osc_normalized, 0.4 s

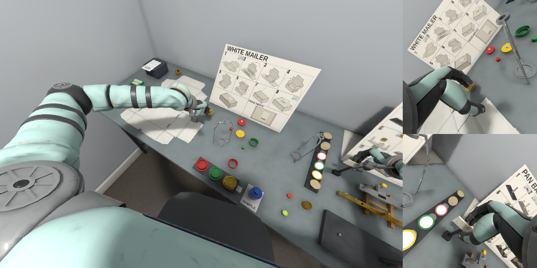R 443 -449 102, 0 0 -100, 96 -29 0, 26, tips 13 20 104, 18 59 105, 3 59 105. L 507 155 102, 0 0 -100, -89 45 0, 53, tips 13 -6 104, 17 -72 105, 3 -72 105. Base. Head 17 52. Camera 118 22 595, 51 18 -84, 29 -96 -3

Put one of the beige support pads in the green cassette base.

[0.000, 0.002, -0.008, 0.000, 0.000, 0.000, 0.55, -0.001, 0.033, 0.000, 0.000, -0.029, -0.004, 0.000, -0.028, -0.001, 0.000, 0.000, 0.000, 0.000, 0.000, 0.000, -0.32, 0.000, 0.000, 0.000, 0.000, 0.000, 0.000, 0.000, 0.000, 0.000, 0.000, 0.000, 0.000, 0.000, 0.000]
